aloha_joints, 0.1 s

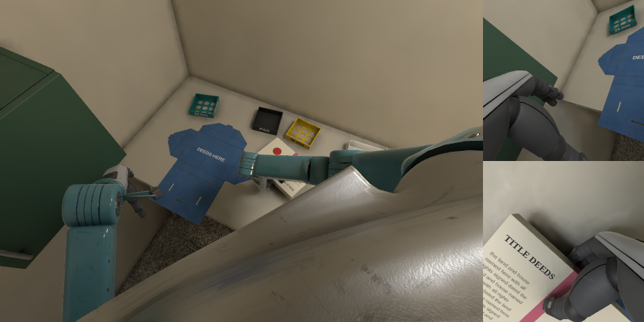R joints 22 21 -58 58 10 -70 -56, 348 -334 41, 19 -86 -47, -10 46 -88, 34, tips 16 23 124, 21 72 125, 4 71 125. L joints 3 1 -28 113 -14 -81 26, 399 94 252, 0 0 -100, -100 0 0, 96, tips 15 12 123, 21 -106 124, 4 -106 125. Torso joints 558. Base. Head -29 60. Camera 74 -33 798, 44 -25 -87, -49 -87 0
[0.048, 0.025, -0.480, 1.978, -0.252, -1.421, 0.454, 1.00, 0.015, 0.012, 0.123, 0.021, -0.106, 0.124, 0.004, -0.106, 0.125, 0.385, 0.363, -1.013, 1.014, 0.181, -1.219, -0.978, 0.35, 0.016, 0.023, 0.124, 0.021, 0.072, 0.125, 0.004, 0.071, 0.125, 0.558, 0.000, 0.000, 0.000, -0.513, 1.046]

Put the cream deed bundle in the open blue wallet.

[0.048, 0.025, -0.480, 1.979, -0.252, -1.421, 0.454, 1.00, 0.015, 0.012, 0.123, 0.021, -0.106, 0.124, 0.004, -0.106, 0.125, 0.384, 0.366, -1.013, 1.021, 0.181, -1.224, -0.977, 0.29, 0.016, 0.028, 0.124, 0.021, 0.074, 0.125, 0.004, 0.068, 0.125, 0.558, 0.000, 0.000, 0.000, -0.513, 1.046]
